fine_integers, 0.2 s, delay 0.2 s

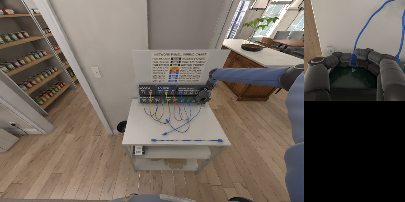R 912 -511 79, 9 3 -100, -3 100 3, 7, tips 0 -18 158, 15 9 159, -15 15 160. Base. Head 0 42. Camera 138 -8 814, 74 0 -67, 0 -100 0
91240,-51055,7932,-408,30470,411,685,0,-1754,15822,1517,912,15914,-1517,1450,15981,0,0,0,2,7343

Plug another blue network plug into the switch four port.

91126,-51060,7790,-412,30508,411,1228,0,-1962,15762,1517,1787,15962,-1517,1809,15923,16,-1,6,21,7326
